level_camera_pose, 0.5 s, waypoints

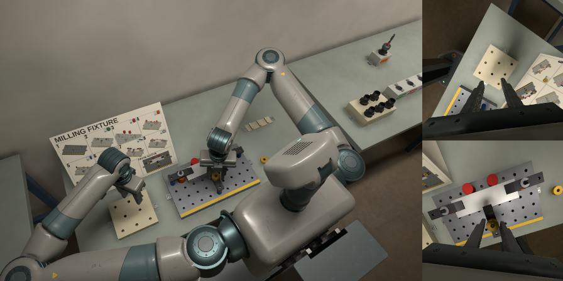R 59 1033 509, 0 100 0, 100 0 -2, 42. L -247 978 393, 0 100 0, -91 0 41, 48. Base. Camera 1136, 3 83 55, 100 -4 0
R515758377500600500600500498042 L438745348500600500409500541048 B500500500

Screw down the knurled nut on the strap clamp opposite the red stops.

R515758377500600500592500538041
